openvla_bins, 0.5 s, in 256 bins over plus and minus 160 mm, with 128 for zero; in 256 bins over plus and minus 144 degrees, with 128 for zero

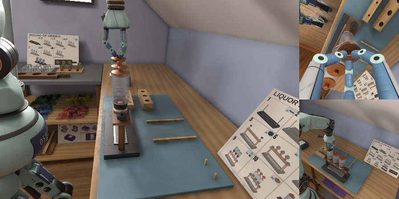R -119 -176 682, -3 89 45, 98 -7 19, 10, tips 0 -13 146, 12 6 145, -11 7 146. Base. Camera 449, 7 -91 -41

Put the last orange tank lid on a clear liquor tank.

128 132 128 128 128 128 0 128 128 128 128 128 128 128 128 128 128 128 128
